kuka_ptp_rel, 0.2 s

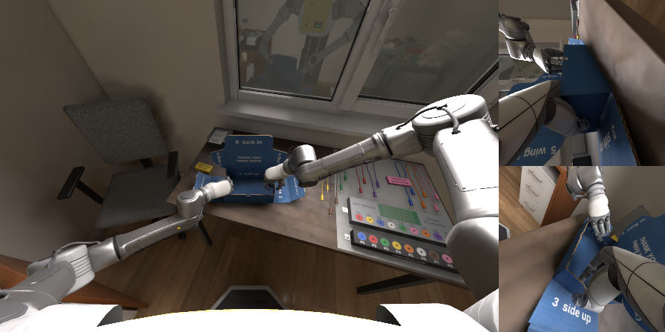R joints 79 48 -116 106 59 -15 8, 573 -110 47, 8 -11 -99, 12 99 -10, 12, tips 15 31 134, 16 71 136, 7 46 78, -11 43 71. L joints 19 40 -59 97 -33 -14 16, 608 108 40, 83 0 -56, -10 98 -15, 0, tips 17 -44 134, 18 -56 136, 7 -49 68, -11 -47 60. Torso joints 769. Base. Head 0 49. Camera 133 0 705, 66 0 -75, 0 -100 0

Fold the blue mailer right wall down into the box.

R: PTP_REL {A1 4.35, A2 1.89, A3 -1.22, A4 3.38, A5 3.06, A6 -0.23, A7 -0.42}
R: GRIP(11.2)
R: SET_middle({middle_x 0.1, middle_y 0.8, middle_z 1.7})
